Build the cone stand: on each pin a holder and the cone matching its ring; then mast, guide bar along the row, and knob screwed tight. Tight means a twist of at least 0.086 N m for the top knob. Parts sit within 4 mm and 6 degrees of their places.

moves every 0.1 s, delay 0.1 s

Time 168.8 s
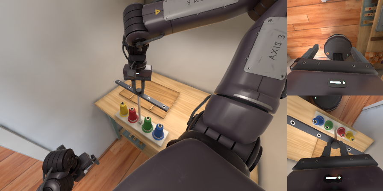C545 R495582342500600500400500508027e564494315 L432651273500600499573500568110e467624196 E457545

R500499499500550500500
R500499499500551500500
R500499498500551499500
R500499498500551499500
R501499498500551499500e500508509
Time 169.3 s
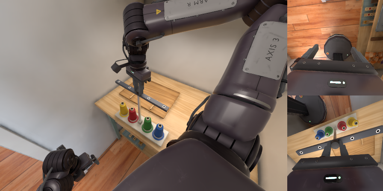C545 R495582342500600500445500584027e566497318 L432651273500600499573500568110e467624196 E457545

R501499498500551500500
R500499498500551500500e498498500
R500499498500551499500
R500499497500551499500
R500499498500551500500e498499499
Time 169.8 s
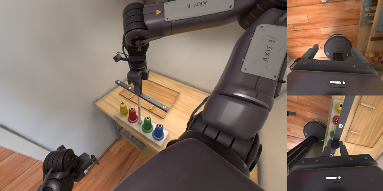C545 R495582342500600500538500592027e566499320 L432651273500600500573500568110e467624196 E457545

R500499499500551500500
R500499498500551500500
R500499498500551500500e498499500
R500500498500551500500e498496497
R500500498500551500500
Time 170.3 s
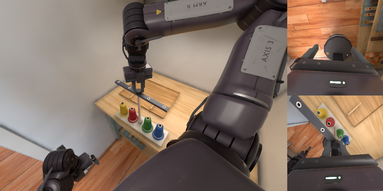C545 R495582342500600500599500511027e566499320 L432651273500600499573500568110e467624196 E457545

R500500498500551500500
R500500499499551500500e497498500
R501500499499551500500
R501500498500551499500
R500500498500551499500e496499500
